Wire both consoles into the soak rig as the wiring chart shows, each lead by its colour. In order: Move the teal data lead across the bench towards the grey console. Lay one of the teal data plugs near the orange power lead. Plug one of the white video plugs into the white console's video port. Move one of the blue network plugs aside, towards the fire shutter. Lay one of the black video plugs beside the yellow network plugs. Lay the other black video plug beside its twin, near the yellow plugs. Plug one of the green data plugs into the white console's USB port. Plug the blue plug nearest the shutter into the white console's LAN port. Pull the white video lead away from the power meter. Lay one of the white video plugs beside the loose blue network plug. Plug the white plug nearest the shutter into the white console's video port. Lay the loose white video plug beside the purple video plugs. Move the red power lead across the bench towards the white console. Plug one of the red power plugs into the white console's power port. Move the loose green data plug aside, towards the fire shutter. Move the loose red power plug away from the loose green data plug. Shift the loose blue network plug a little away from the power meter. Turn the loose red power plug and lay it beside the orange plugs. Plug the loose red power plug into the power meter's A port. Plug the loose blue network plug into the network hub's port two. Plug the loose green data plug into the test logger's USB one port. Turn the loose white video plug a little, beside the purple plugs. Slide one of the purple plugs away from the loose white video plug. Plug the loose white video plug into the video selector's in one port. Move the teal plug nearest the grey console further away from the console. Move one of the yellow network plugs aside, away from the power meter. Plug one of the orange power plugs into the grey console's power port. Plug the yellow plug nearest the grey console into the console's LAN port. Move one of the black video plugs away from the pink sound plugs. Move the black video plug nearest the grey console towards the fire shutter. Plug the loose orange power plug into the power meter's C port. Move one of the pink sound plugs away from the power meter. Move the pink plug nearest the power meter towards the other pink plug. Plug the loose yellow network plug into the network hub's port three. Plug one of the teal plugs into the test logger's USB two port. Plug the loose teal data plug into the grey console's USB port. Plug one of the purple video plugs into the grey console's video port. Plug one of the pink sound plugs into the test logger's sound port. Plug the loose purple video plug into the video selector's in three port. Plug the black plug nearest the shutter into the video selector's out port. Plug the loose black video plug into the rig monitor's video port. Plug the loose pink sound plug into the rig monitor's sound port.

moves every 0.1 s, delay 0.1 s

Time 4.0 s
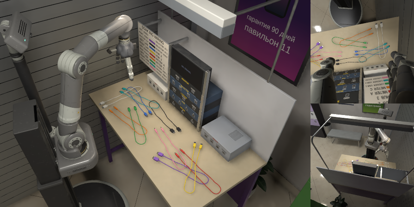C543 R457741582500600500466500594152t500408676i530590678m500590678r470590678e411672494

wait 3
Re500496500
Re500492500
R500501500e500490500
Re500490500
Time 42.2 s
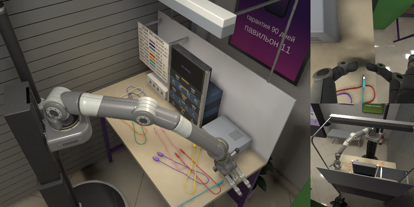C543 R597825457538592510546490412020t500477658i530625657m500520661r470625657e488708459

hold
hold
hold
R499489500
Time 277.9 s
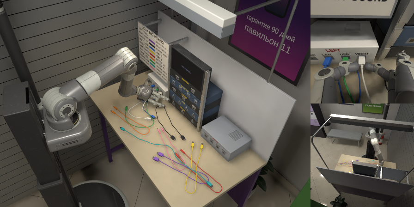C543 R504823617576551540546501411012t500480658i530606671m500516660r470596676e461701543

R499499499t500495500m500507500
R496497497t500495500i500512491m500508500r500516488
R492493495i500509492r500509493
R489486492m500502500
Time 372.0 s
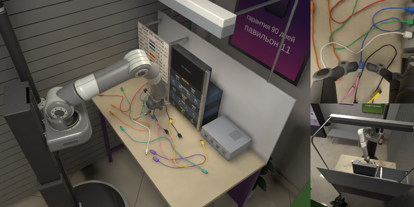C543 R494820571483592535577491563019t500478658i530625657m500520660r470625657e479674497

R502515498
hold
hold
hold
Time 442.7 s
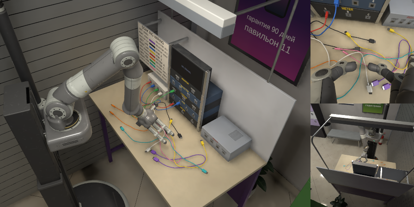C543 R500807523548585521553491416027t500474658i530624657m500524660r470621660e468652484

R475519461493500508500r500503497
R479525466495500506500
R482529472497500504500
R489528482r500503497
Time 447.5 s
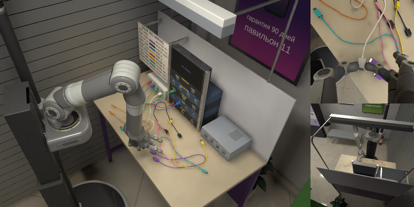C543 R481819500513592537599488495013t500479658i530596676m500516660r470596676e471659455

R498504499500482501500
R498505499500482501500
R499506499500482500500
R500507499500483500500
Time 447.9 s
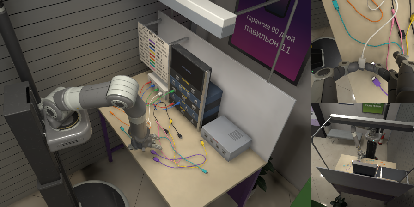C543 R480821500501592539597489523013t500479658i530596676m500516660r470596676e469665440

R500508500501484500500
R500508500501485500500e493531465
R501507499500488500500e496524478
R501505499500493500500e499515490
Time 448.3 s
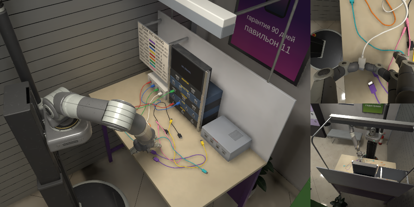C543 R480825499492592538588488546013t500479658i530596676m500516660r470596676e466677423

R500503500
Rt500505498i500499501m500494498r500499500
Rt500503499i500501500m500496499r500500499
Ri500505498m500497499r500505497
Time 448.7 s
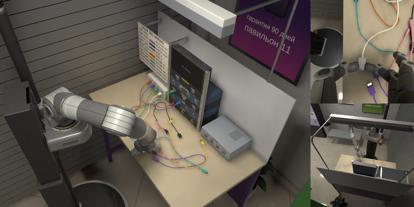C543 R480826499491592538586488549013t500480658i530595676m500516660r470595676e466681420

R500501500i500508496r500509496
R500506500i500508496r500509496
R500511499i500506496r500506497
R500514498
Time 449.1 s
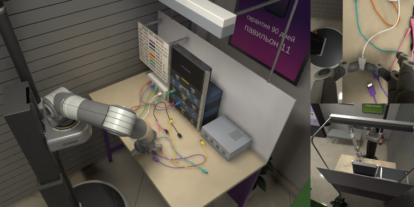C543 R480828499491592538586488549013t500480658i530603672m500516660r470603672e466682421

R500513498i500503498r500503498
R501507499500499500500m500496498
Ri500501500m500494497r500499501
Rt500503499i500497502r500497502
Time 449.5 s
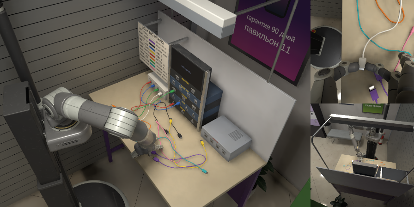C543 R480831499491592539586487550013t500480657i530607670m500517661r470608669e468685421

Rr500496503
R500500500500500500500m500493497r500496502
Ri500497502m500492497r500495503
Rt500504498i500495502m500492496r500494503
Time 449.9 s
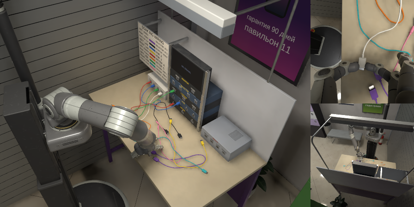C543 R480831498492592539586486550013t500480657i530604672m500517660r470606671e468684421

Ri500495502r500493504
R500500500500500500500i500495502r500492504
Ri500496502r500492504
hold
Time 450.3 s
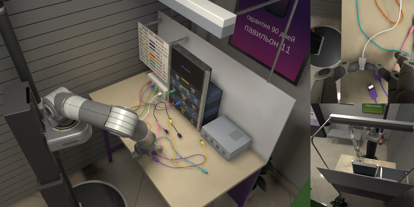C543 R481831498493592539586486550013t500480658i530598674m500517660r470603672e468684421

Rt500504498i500497501r500492504
hold
Ri500501500m500493496r500495503
Rt500500499i500512494m500498498r500506497
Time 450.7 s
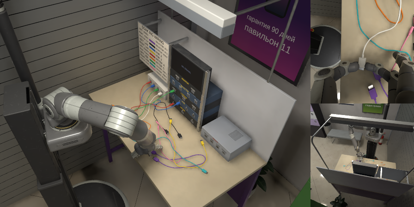C543 R481831499493592539585485550013t500480658i530595676m500516660r470602673e468684422

Rt500496500i500522488m500504499r500516490
Rt500495500i500521486m500507500r500516489
Rt500495501i500516489m500507501r500516488
Rt500497500i500506495r500510491
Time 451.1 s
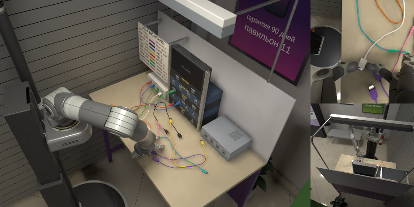C543 R480831498492592539586486550021t500476658i530617664m500521660r470616664e468684421

Rr500506495
Ri500505496
R500501500i500504496
R500503500499500502500
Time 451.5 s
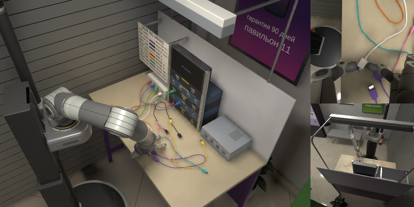C543 R480831498492592539586486550025t500475657i530622659m500523660r470625657e468684421

R500501500
R500497500
R500491500
R500484500
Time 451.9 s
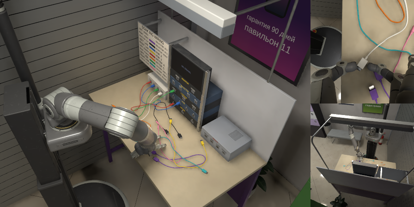C543 R480830498490592538586488550026t500474658i530624657m500523660r470625657e468685421

R500484500
hold
R500499501500500501500
hold
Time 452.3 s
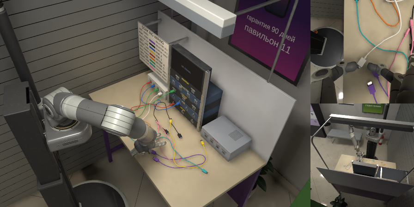C543 R480826498490592538586489550026t500474658i530624657m500523660r470625657e465681420

hold
R510500499500494499500t500501500m500499500
R521500499501489499500
R524500499501487499500
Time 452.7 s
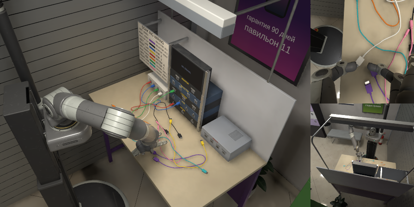C543 R483825498488592537583488555025t500475658i530624657m500523660r470625657e465682419

R524499499501486499500
R524499500501486499500
R522500500501488499500
R513500500501493499500
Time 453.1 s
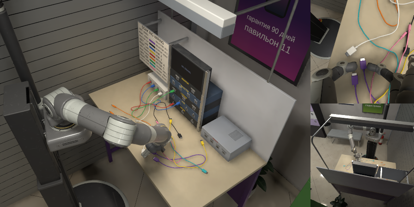C543 R494825498482592536569486571024t500475657i530624657m500522660r470625657e466691416

R504500500
hold
hold
R498505502500498499500e500506498
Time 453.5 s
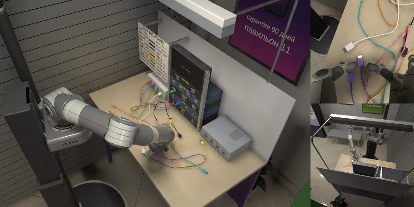C543 R496825498481591536566485573024t500475657i530624657m500522660r470625657e467693417

R496510503501496499500e503510501
R497513502e503510501
R499514501e503511501
R500512500
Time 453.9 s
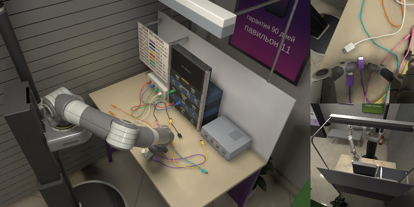C543 R495830499480591536564484576024t500475657i530624657m500522660r470625657e468696417

R501508499
hold
hold
Rt500499502
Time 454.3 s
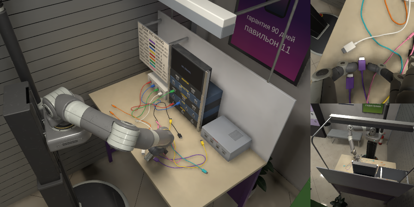C543 R495832499480591536564484575023t500476656i530624657m500522660r470625657e469699417

hold
Rt500502502m500496500
Rt500503501m500495500
Rt500503501m500495500
R500502501t500503501m500495500
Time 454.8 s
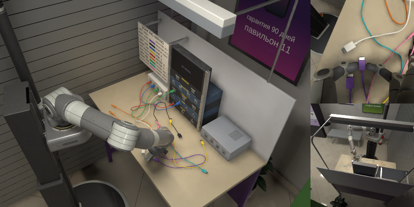C543 R495832499480591535564484575017t500478657i530624657m500519660r470625657e469699417

Rt500498501m500499499
Rt500499500i500498502m500497498r500497502
Rt500501499i500493506m500494496r500493506
Ri500493506m500495498r500493506
Rt500502500i500492506m500495498r500492506
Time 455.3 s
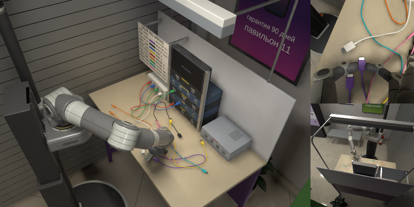C543 R495832499481591536564484575014t500479656i530621660m500517659r470620661e469699417

Ri500492506r500492506
Ri500492506r500492506
R500500501t500503500i500492505m500494498r500492505
R500494506500498500500i500492505m500493498r500492505
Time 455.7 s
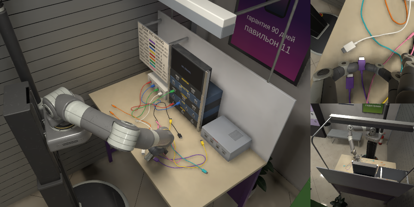C543 R495832499481591536564484575014t500479656i530611668m500517659r470611668e469699417

R501488513500496500500t500502500m500497499r500495503
R503491522500493500500i500498501m500497499r500498501
R504498527500491500500t500504499i500497502m500496499r500497501
R501506524500493500500i500496502r500496502
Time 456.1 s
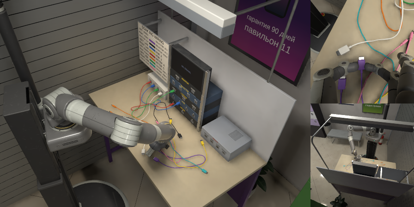C543 R496829506478591534557484580013t500479657i530605671m500515660r470604672e471697421

R497510516500496500500i500495503m500494498r500496502
R496507508i500496502r500496502
Ri500496502m500493497
Rt500505498i500497501m500492496r500494503
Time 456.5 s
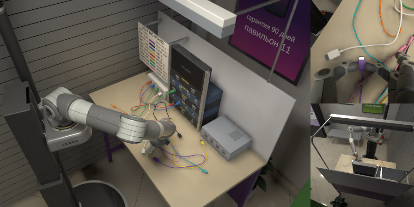C543 R495831512477591533553483583013t500480658i530600674m500516660r470602672e476700427

Ri500497501m500491496r500493503
R500500500500500500500t500506497i500497501m500490495
Rr500493504
hold
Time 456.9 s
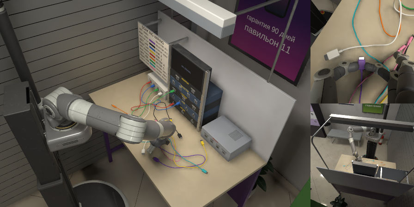C543 R496831512477591534553482583013t500480658i530596676m500516660r470600673e475700427

hold
R500500500500500500500
hold
hold
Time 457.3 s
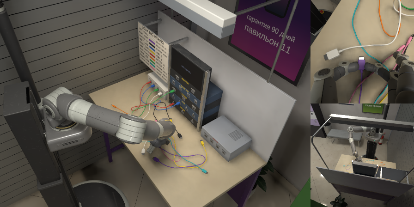C543 R496831512478591534553482583013t500480658i530595676m500516660r470599674e475700426

hold
R500500500500500500500
hold
hold
hold
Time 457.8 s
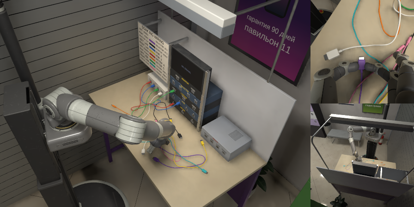C543 R496831512478591535553481583013t500480658i530595676m500516660r470598675e475700426

hold
Ri500501500m500491495r500499500
Rt500502498i500512494m500497497r500509495
Rt500498500i500517491m500504499r500521486
Rt500496500i500521487m500507500r500523485
Rt500495501i500517488m500507501r500517487
Ri500512490
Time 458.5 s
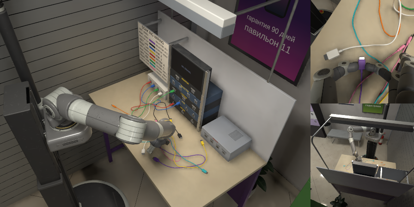C543 R496831512478591534553481583017t500478657i530612667m500519660r470617664e475700426

Rt500498500i500507494r500502498
Rr500503497
Rr500503497
R498502500499500501500r500505496
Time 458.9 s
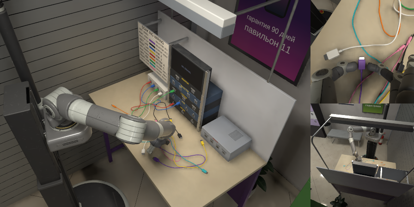C543 R496831512478591534553482583024t500475658i530625657m500523660r470621661e475700426

R498501500498500502500r500503497
R499496500
R500490500r500505496
R499484500r500505496
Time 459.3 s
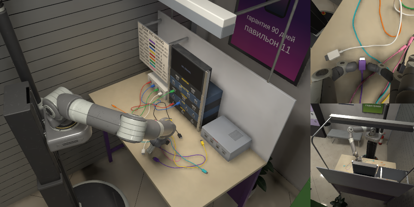C543 R495831512476591533553484583025t500475658i530625657m500523660r470620661e476699428

R500485500
R500492500r500503497
hold
hold
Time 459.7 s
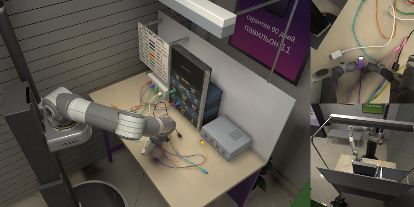C543 R495825512476592533553484583025t500475658i530625657m500523660r470624658e474695427

R501486500
R502473501500502500500
R503474501500508501500
R502481502501514502500e490489489
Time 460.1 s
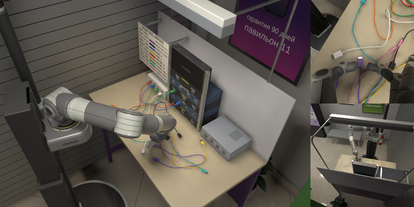C543 R496819512477592533554484582025t500475658i530625657m500523660r470625657e473690426

R503487502502518502500
R503492501502519501500
R502495501501518501500
R502495502501518501500
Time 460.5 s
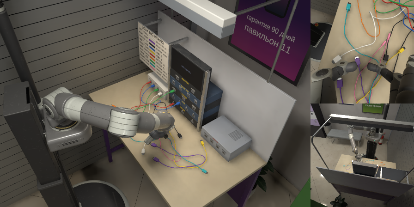C543 R497813513484590540574484566025t500475658i530625657m500523660r470625657e469685422

R503496502502519501500
R502497502502518501500
R502498502502518501500
R503498503502518500500
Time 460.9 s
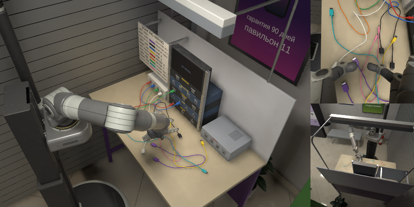C543 R498811514494589544589485542025t500475658i530625657m500523660r470625657e467679423

R503499503502518500500
R503500503502519500500
R503501503501519500500
R503500503501518500500
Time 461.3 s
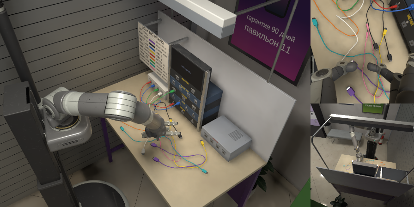C543 R500811515507588547598484514025t500475658i530625657m500523660r470625657e468670431

R503500503502518500500
R502500502502518500500
R502500502501518500500
R503500503501518499500
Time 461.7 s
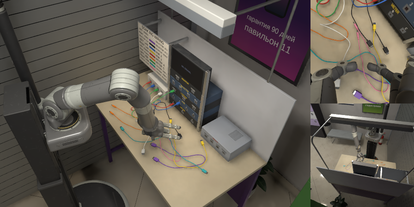C543 R501811516520587545598485486025t500475658i530625657m500523660r470625657e470661449

R502501503501518499500
R501501502501519499500e502494535
R500500501501519499500
R500500502501518499500
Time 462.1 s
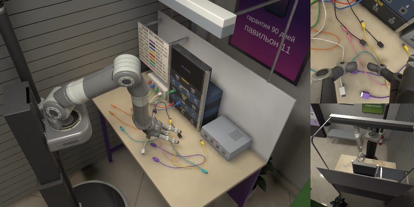C543 R503811517533586540590485458025t500475658i530625657m500523660r470625657e472657464

R500501502501518498500
R500501501501518499500
R499501502501518499500
R499501502501519498500
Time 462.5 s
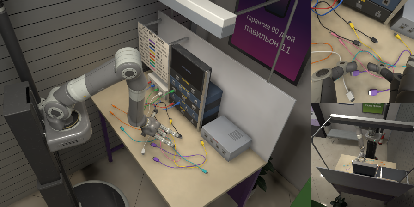C543 R503812517544584531574486434025t500475658i530625657m500523660r470625657e472657474

R498501502500519498500
R498500502500518499500
R498500502501518499500
R498501501501519498500
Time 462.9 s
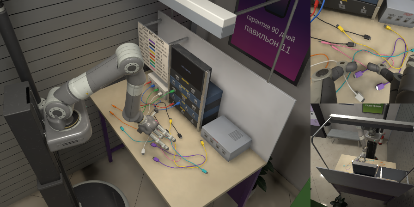C543 R503812517553583518552485416025t500475658i530625657m500523660r470625657e472658484

R498501501500519498500
R498501501500518498500
R497501500500518498500
R497501500500519498500
